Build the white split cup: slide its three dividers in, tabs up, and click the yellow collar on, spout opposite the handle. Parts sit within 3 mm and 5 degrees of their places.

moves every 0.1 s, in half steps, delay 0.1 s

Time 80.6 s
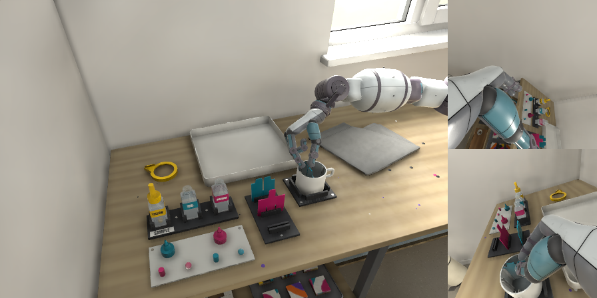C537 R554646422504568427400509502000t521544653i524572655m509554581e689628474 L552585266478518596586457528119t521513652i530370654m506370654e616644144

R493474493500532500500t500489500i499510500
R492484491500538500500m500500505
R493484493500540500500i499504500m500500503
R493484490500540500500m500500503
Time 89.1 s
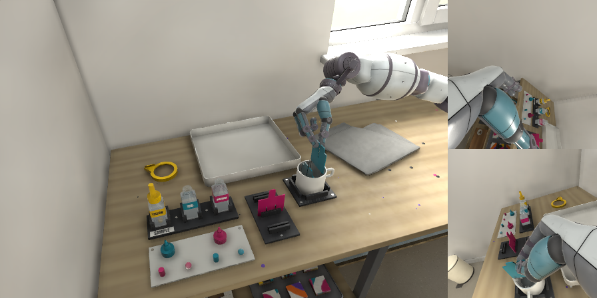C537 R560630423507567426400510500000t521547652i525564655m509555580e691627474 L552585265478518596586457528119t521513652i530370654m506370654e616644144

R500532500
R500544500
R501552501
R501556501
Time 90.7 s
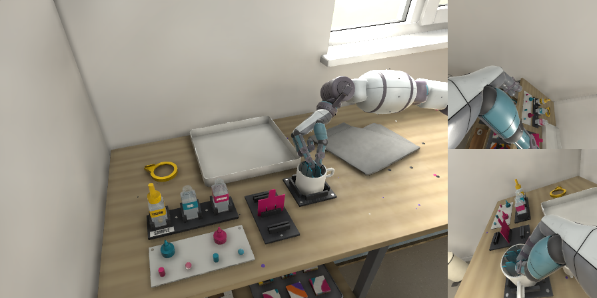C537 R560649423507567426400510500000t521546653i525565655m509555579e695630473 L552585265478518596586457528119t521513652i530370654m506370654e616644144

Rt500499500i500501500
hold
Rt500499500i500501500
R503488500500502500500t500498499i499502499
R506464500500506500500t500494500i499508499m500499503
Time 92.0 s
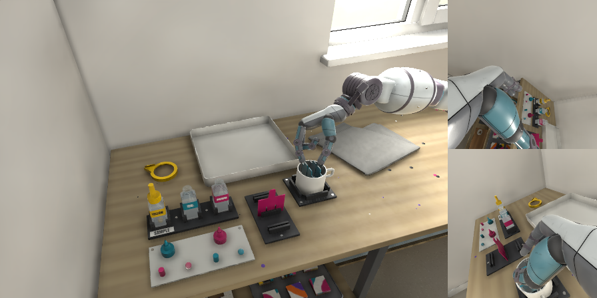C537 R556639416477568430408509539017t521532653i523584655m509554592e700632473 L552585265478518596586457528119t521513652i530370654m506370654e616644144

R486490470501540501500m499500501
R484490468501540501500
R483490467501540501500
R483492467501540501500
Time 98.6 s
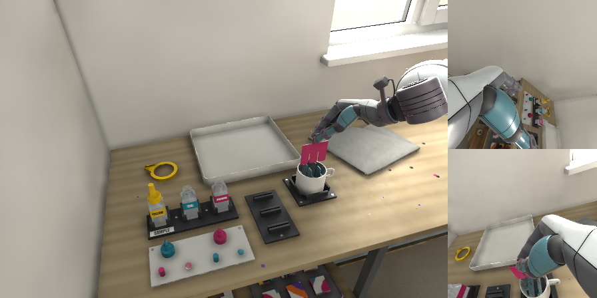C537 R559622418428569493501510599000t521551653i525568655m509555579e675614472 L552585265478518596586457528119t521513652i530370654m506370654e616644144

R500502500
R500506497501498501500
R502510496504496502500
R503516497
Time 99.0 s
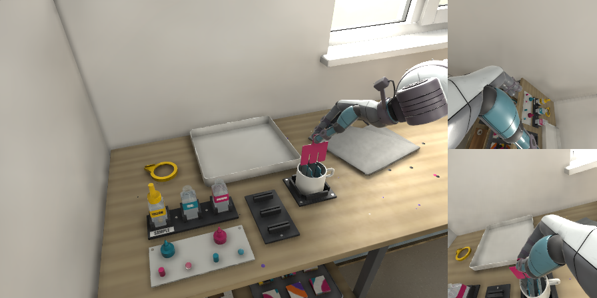C537 R559623418428569493500510600000t521551653i525568655m509555579e675614472 L552585265478518596586457528119t521513652i530370654m506370654e616644144

R501520499
R500526500
R500532500
R500548500500498500500
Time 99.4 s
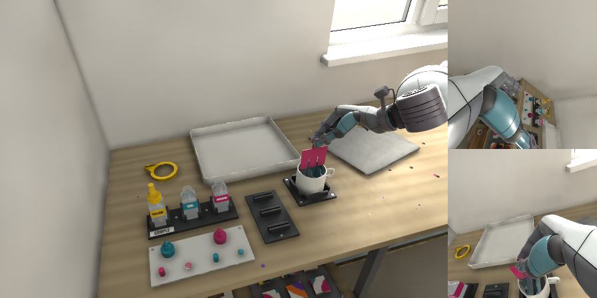C537 R560627417428569494499508600000t521551653i525568655m509555579e676615472 L552585265478518596586457528119t521513652i530370654m506370654e616644144

R500560500
R500568500
R500564500e504528504
R500554500e504522502
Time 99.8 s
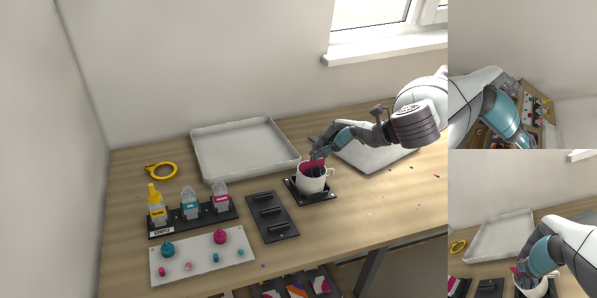C537 R560639417428569493498508600000t521551653i525568655m509555579e678619473 L552585265478518596586457528119t521513652i530370654m506370654e616644144

R501542501
R501520499
hold
R500500500
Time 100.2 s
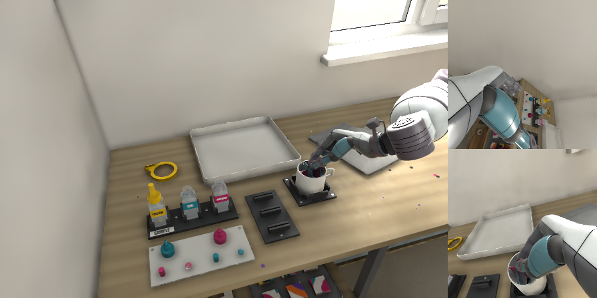C537 R560646417427568493498508600000t521551653i525568655m509555579e679622473 L552585265478518596586457528119t521513652i530370654m506370654e616644144

hold
hold
hold
hold
hold
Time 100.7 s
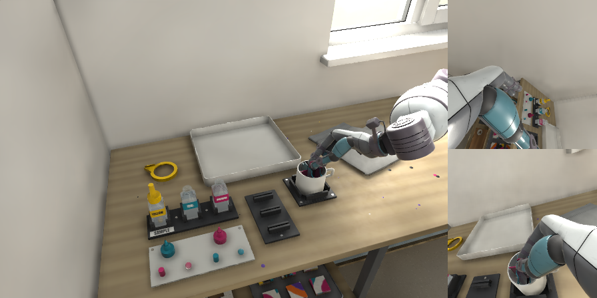C537 R560646418428569493498508600000t521551653i525568655m509555579e679622473 L552585265478518596586457528119t521513652i530370654m506370654e616644144

R501500499
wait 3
Rt502509497i502490497m500501500
R500502500t501503499i501497499m500501500
Rt500499500i500501500m500499500
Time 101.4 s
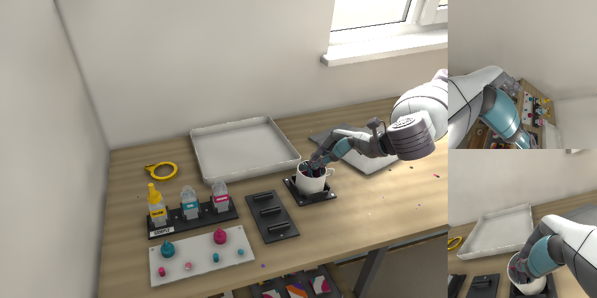C537 R560646417428569493498508600000t522550653i525568655m509555579e679622473 L552585265478518596586457528119t521513652i530370654m506370654e616644144

Rm500499500
Rt500499500
Ri500501500
Rt500497500i500503500
R497492503t500499500i500502500
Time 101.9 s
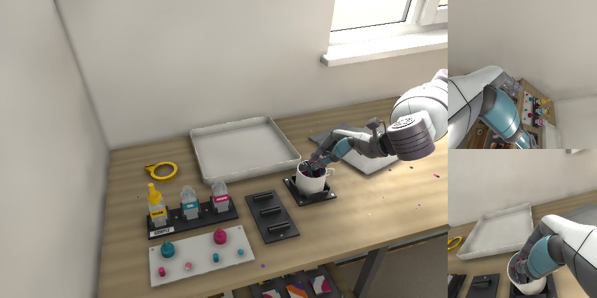C537 R560646417428569493498508600000t521548653i525570655m509555579e679622473 L552585265478518596586457528119t521513652i530370654m506370654e616644144

R488470505t500495500i499505500m500500502
R473454512500496500500t500492500i499507500
R438456524501490501500t500488500i498510500m500499508
R409468537501488501500t500487500i498512500m500500506
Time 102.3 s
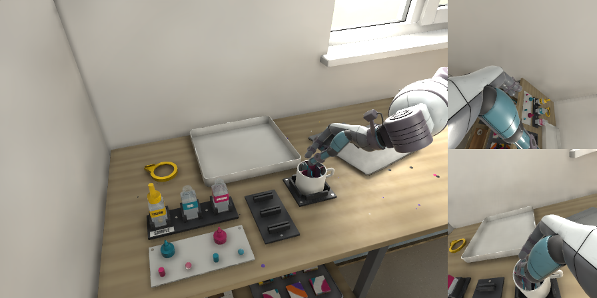C537 R557641418428569492497508600000t521544653i524574655m509554580e678620473 L552585265478518596586457528119t521513652i530370654m506370654e616644144

R392476545503486503500t500488500i498512500m500500504
R389478545503484503500t500488500i498512500m500499505e465490494
R389480547503484503500t500488500i499511500e462496494
R389482547503484503500t500488500i499511500m500499504
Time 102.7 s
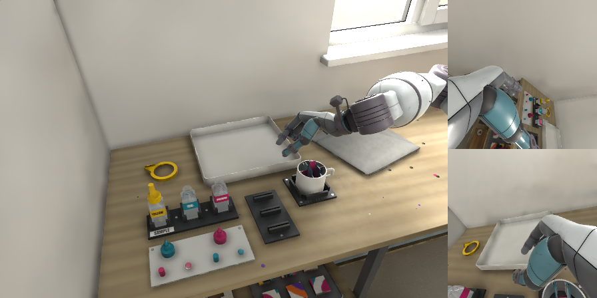C537 R535635428429569485486507599025t521527653i522591655m509553588e672617472 L552585265478518596586457528119t521513652i530370654m506370654e616644144

R389488547503484503500t500488500i500511500m500502503
R388492546504484504500t500489500i500511500
R388498546503486506500t500489500i500511500
R389504547503486506500t500489500i500511500e441494483
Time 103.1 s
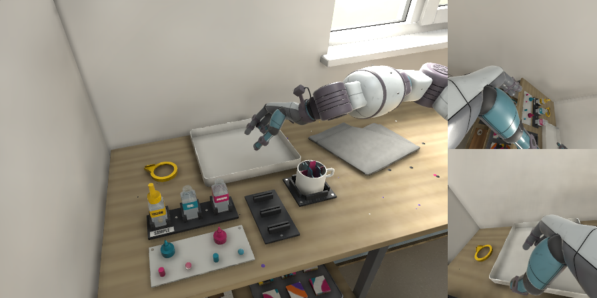C537 R513633437430568478475505597046t521513653i521605655m509554592e662615470 L552585265478518596586457528119t521513652i530370654m506370654e616644144

R389514547501484504500t500488500i500511500e444500483
R390524546503484503500t500488500i500511500e439502480
R390530546501486504500t500488500i500511499e436502477
R390536543503486506500t500492500e430504474
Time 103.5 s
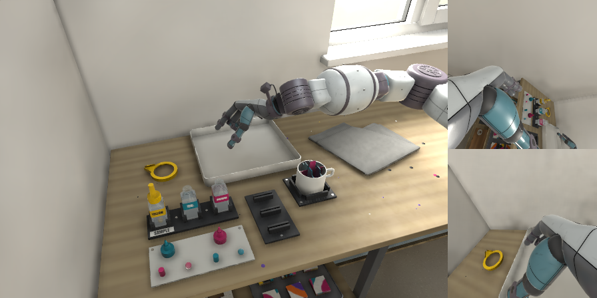C537 R494635445432568472466504594066t521500653i521618655m509555593e650614467 L552585265478518596586457528119t521513652i530370654m506370654e616644144

R393544541503486506500e429510470
R395550536503486503500e421512464
R397558527503486503500e420518460
R400562513503488503500e414524454
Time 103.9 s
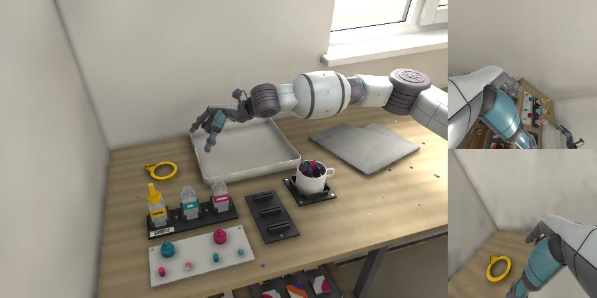C537 R470643454434567465455503589077t521492653i521625654m509555593e635615461 L552585266478518596586457528119t521513652i530370654m506370654e616644144

R408566497501492504500
R423558487501494504500
R444550483
R464534484
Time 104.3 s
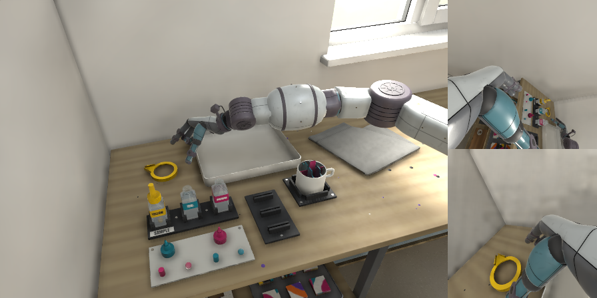C537 R453655454436566461449501586077t521492653i521625654m509555593e619619452 L552586265478518596586457528119t521513652i530370654m506370654e616644144

R483520491
hold
R500500503500500500500
hold
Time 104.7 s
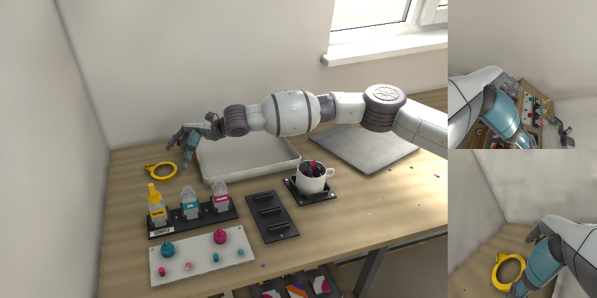C537 R450659452435566461449501586077t521492653i521625654m509555593e614621449 L552585265478518596586457528119t521513652i530370654m506370654e616644144

hold
R489508491
R480516481500500503500
R469526475
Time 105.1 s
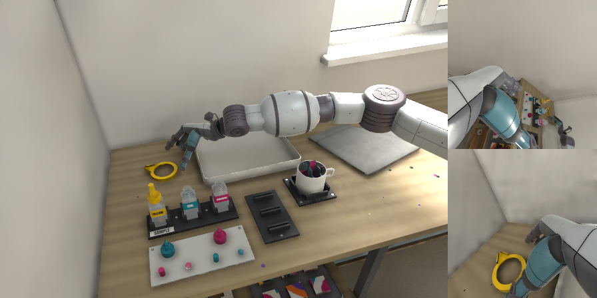C537 R449659452435566461449501586077t521492653i521625654m509555593e613621448 L552585265478518596586457528119t521513652i530370654m506370654e616644144

R466534474
R467534479
R471530480
R478520488
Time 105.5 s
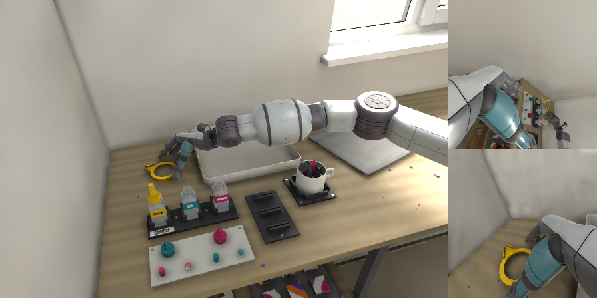C537 R443665447435565461449500586077t521492653i521625654m509555593e607624443 L552586265478518596586457528119t521513652i530370654m506370654e616644144

R485514489
R493506495
hold
hold
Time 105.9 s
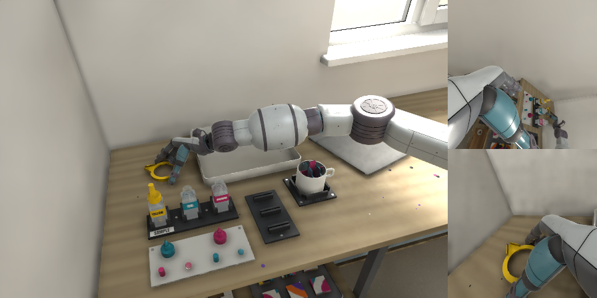C537 R439668445435565461449500586077t521492653i521625654m509555593e603626440 L552585265478518596586457528119t521513652i530370654m506370654e616644144

hold
Rt500503500i500495501
Rt500506500i500491501
Rt500509500i500489500
Rt500510500i500490500
Rt500511500i500491500
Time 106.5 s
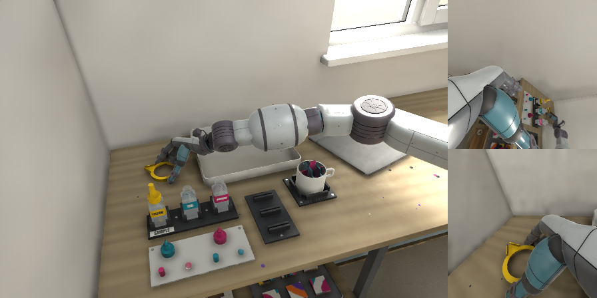C537 R439668445435565461449500586065t522499654i521614655m509555593e603626440 L552585265478518596586457528119t521513652i530370654m506370654e616644144

Rt499507500i500501500
Rt500512501i501486501m500500499
Rt500528500i502469499m500499496
Rt501541497i504455495
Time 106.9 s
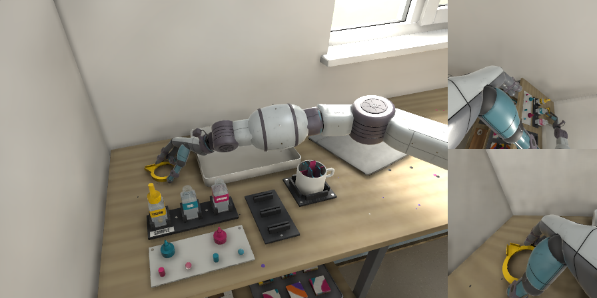C537 R439668445435565461449500586060t522503654i521612655m509555592e603626440 L552585265478518596586457528119t521513652i530370654m506370654e616644144

Ri504457495m500500496
Rt502542496i505457494m500500496
Rm500500496
Rm500500496
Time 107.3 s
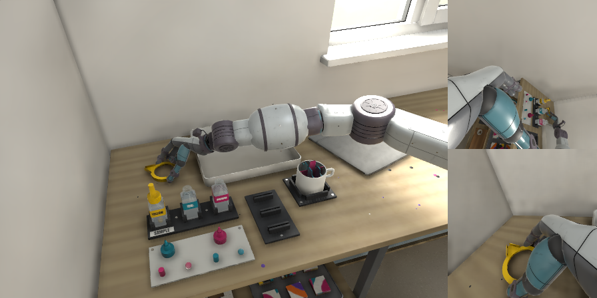C537 R439668446435565461449500586058t522503654i522610655m509554586e603626440 L552585265478518596586457528119t521513652i530370654m506370654e616644144

hold
Ri504458494m500500496
R500498500
R507480499500498500500m500500497
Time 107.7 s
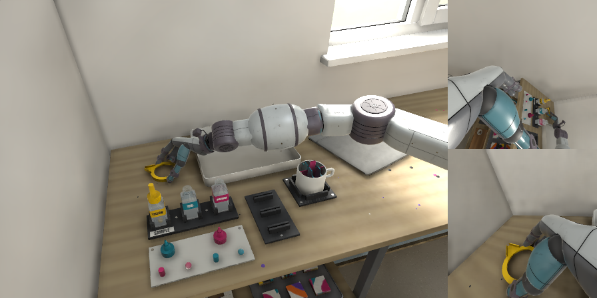C537 R439668446435565461449500586058t522503654i522610655m509554582e603626440 L552585265478518596586457528119t521513652i530370654m506370654e616644144

R520458495500496500500m500501498
R547436492500494500500
R571432489500492500500e571474560
R586428487500490500500
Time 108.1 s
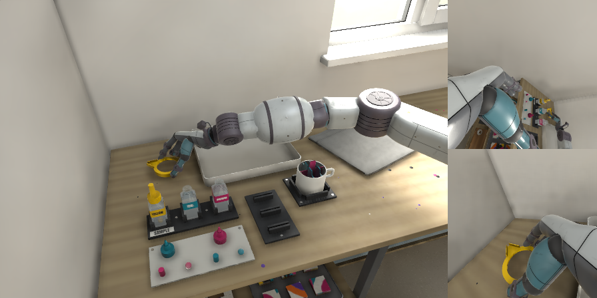C537 R445659444436565459447500585059t522503654i522610655m509555579e608622444 L552586265478518596586457528119t521513652i530370654m506370654e616644144

R588430484499490499500
R590428483499488499500
R591428481499488499500
R596432483500488500500
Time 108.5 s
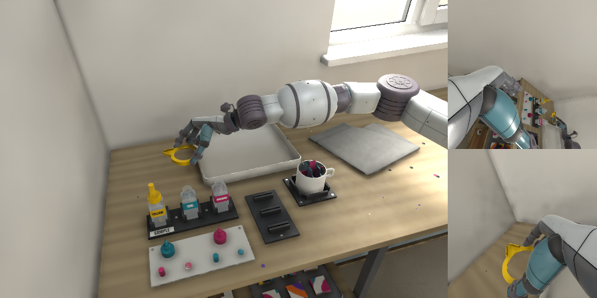C537 R463645440438565455441500581059t522503654i522610655m509555579e625616455 L552585265478518596586457528119t521513652i530370654m506370654e616644144

R600438482499488499500e586492543
R604450481499486499500e586504543
R607460481499486499500
R611474479499486499500
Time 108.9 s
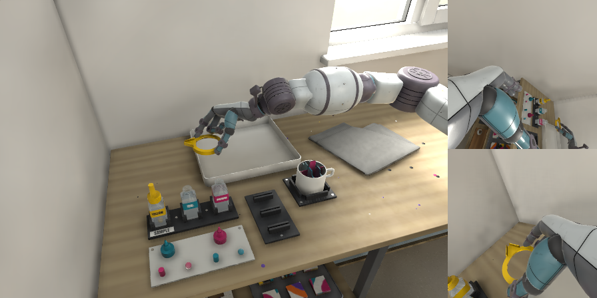C537 R483633436442565451435499576059t522503654i522610655m509555579e642614464 L552585265478518596586457528119t521513652i530370654m506370654e616644143

R613484478499488499500
R616494478499488499500
R616500478499486499500
R616506478500486497500
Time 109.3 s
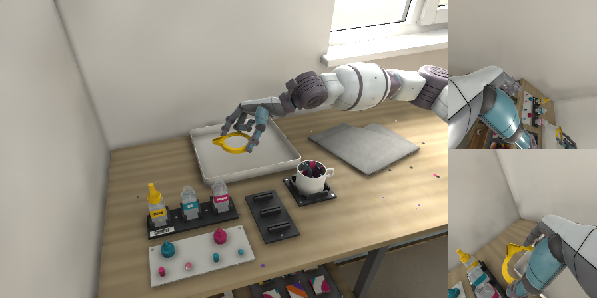C537 R503630431445565448431499572059t522503654i522610655m509555579e661617470 L552585265478518596586457528119t521513652i530370654m506370654e617644143

R616506478500488497500
R616508478499488499500
R616508478499488499500
R616512478499486499500
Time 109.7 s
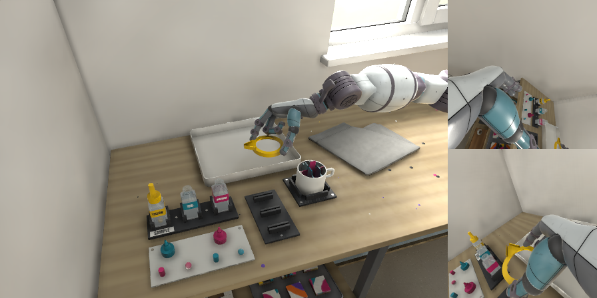C537 R529632426449565444425499566059t522503654i522610655m509555579e681623473 L552585265478518596586457528119t521513652i530370654m506370654e617644143

R613514478499486499500
R606520479499488499500
R593524483500490497500e582536492
R567528487500492497500 Le499500501
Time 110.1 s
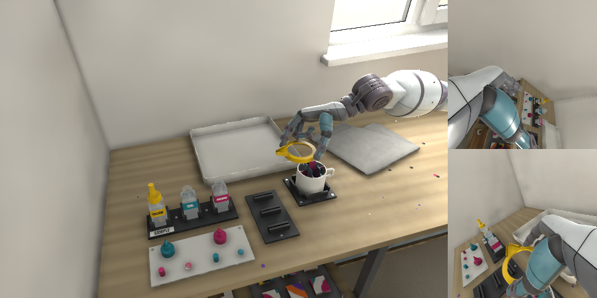C537 R551635421453565440421499561059t522503654i522610655m509555579e701632473 L552585265478518596586457528119t521513652i530370654m506370654e617644143

R541528492499494499500e541514495
R519524497499496499500
hold
hold
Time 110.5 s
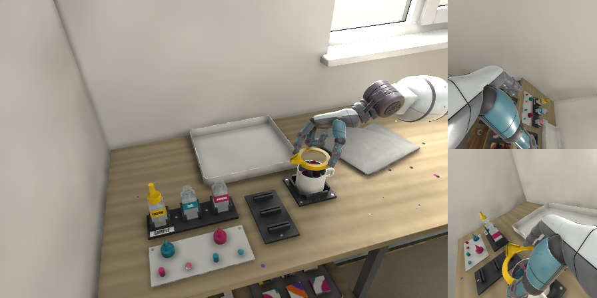C537 R558639419456565439419500558059t522503654i522610655m509555579e710636471 L552586265478518596586457528119t521514652i530370654m506370654e616644144

Rt503543495m500501499
hold
R500508500
R500522497
R500532497500500497500
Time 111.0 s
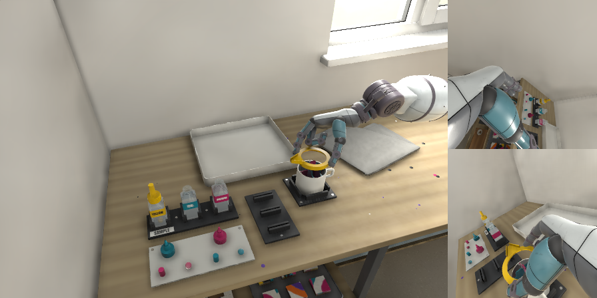C537 R558639419456565438418500558059t522503654i522610655m509556579e710636471 L552585265478518596586457528119t521514652i530370654m506370654e616644144

R501534499
R501530499
R500524500
R500520500
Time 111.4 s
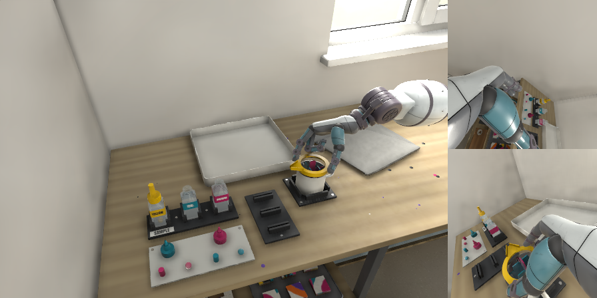C537 R559646419457566438418501558059t522503654i522610655m509556579e711637471 L552585265478518596586457528119t521514652i530370654m506370654e616644144

R500518500
R501518499
R500516500
R500518500
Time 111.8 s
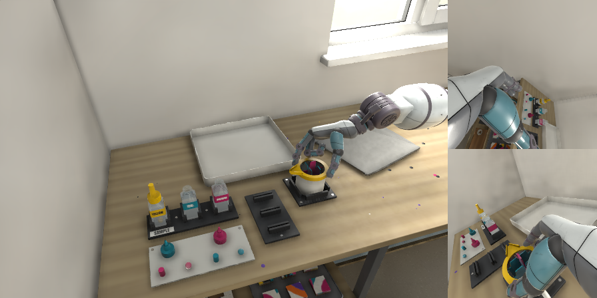C537 R558650419457566438418501558059t523504654i522610655m509556579e712637471 L552585265478518596586457528119t521514652i530370654m506370654e616644144

R500524500
R499528499
R499532499
R499532499500500497500
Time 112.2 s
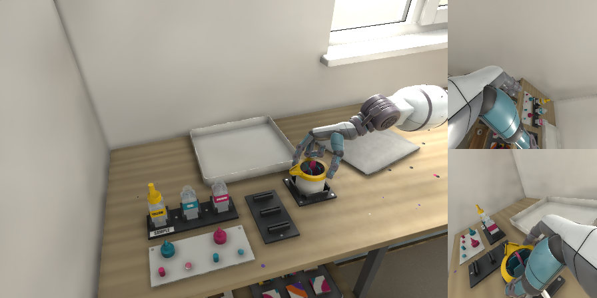C537 R559651419456565439418499558059t527504654i524610655m509556579e713638471 L553585265478518596586457528119t521514652i530370654m506370654e616644144

hold
R497530497
hold
hold
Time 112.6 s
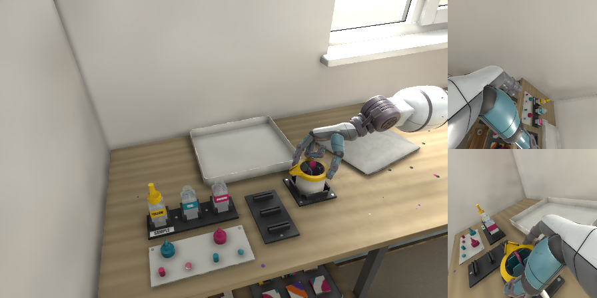C537 R559651419455565439418498558059t528504654i524610655m509556578e714638470 L553585265478518596586457528119t521514652i530370654m506370654e616644144

R497520497
R497510497
R496502498
R497494497
R497492497
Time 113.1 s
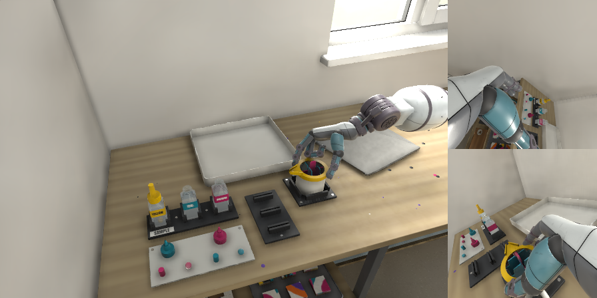C537 R559651419456566439418499558059t527504654i524610655m509556579e713638471 L552585265478518596586457528119t521514652i530370654m506370654e616644144

R499492499
hold
hold
R500498500t503542496
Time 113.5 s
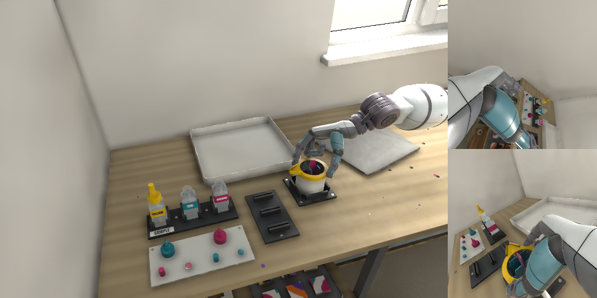C537 R558649419457566439418500558059t523504654i522610655m509556578e712638471 L552585265478518596586457528119t521514652i530370654m506370654e616644144

hold
hold
hold
R500502500t503539497i503462496
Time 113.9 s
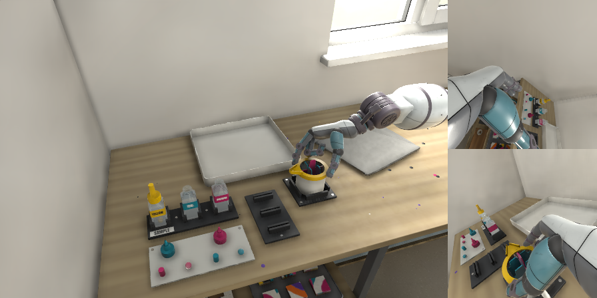C537 R558649419457566439418500558059t523504654i522610655m509556578e712638471 L552585265478518596586457528119t521514652i530370654m506370654e616644144

R500504500t501517500i501483500
R500504500t500499500i501500500
R500502500i501501500
hold
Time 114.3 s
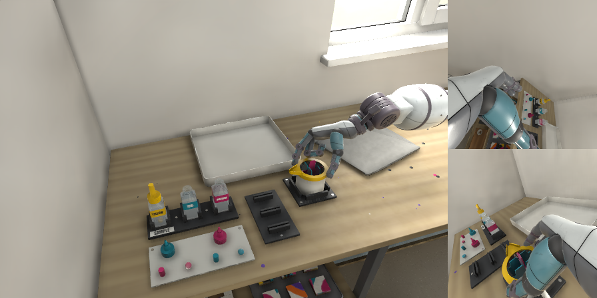C537 R558650419457566439418500558061t523502653i522611655m509556578e712638471 L552585265478518596586457528119t521514652i530370654m506370654e616644144

Rt501500500i500501500
Rt501499500i500501500
Rt500495500i499506500m500499502
Rt499492500i499510500m500499507
Rt498498500i499505500
R500486500t499500500m500500507
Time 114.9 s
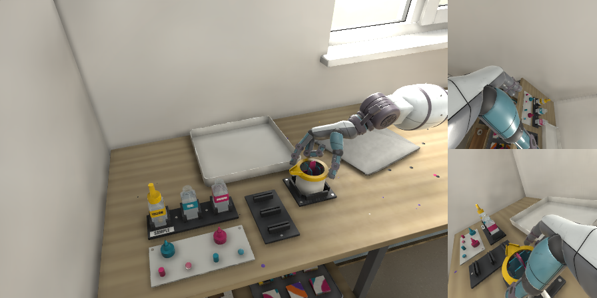C537 R558650419457566439418500558071t523496653i521619655m509555581e712638471 L552585265478518596586457528119t521514652i530370654m506370654e616644144

R501462501t499498500i500502500m500500507
R510438505m500499506
R521424511m500499505
R536418519e517500498
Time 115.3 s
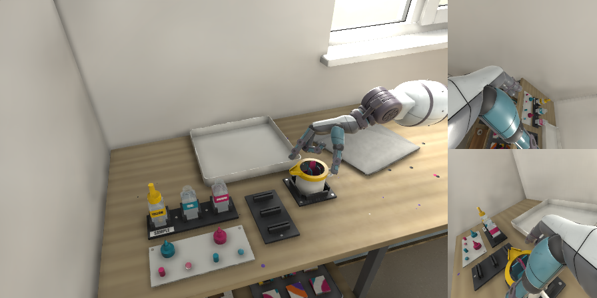C537 R559643419457566438418500558076t521493653i521624655m509555590e711637471 L552585265478518596586457528119t521514652i530370654m506370654e616644144

R549420523
R554424526
R554426526t500501500
R546436523
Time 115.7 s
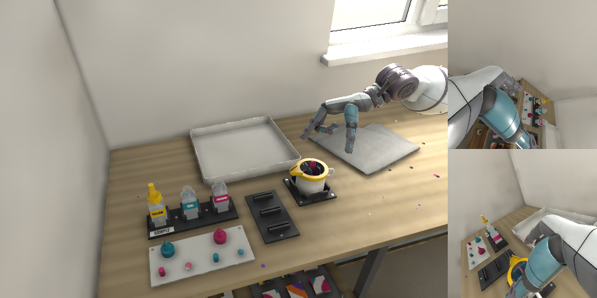C537 R568627423456566439418500558076t521492653i521622655m509554593e716639470 L552585265478518596586457528119t521514652i530370654m506370654e616644144

R536450519
R521470511
hold
R500498500
